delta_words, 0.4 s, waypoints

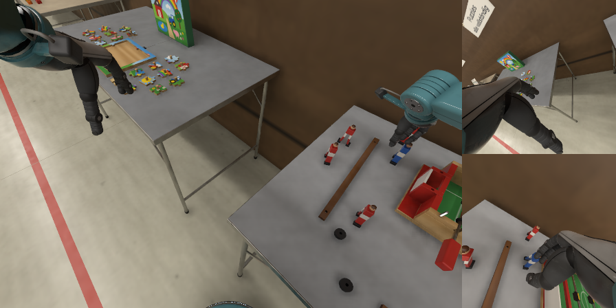R 492 443 414, 0 100 -1, 92 0 38, 33, tips 15 23 124, 21 71 125, 4 71 125. L -214 236 305, 0 100 -3, -8 -3 -100, 96, tips 15 12 123, 21 -106 124, 4 -106 125. Base. Camera 555, 0 77 63, 100 0 0

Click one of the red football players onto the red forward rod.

R left 86 up 2 away 90 ccw 29 close 1t500500500i500500500m500500500 L right 0
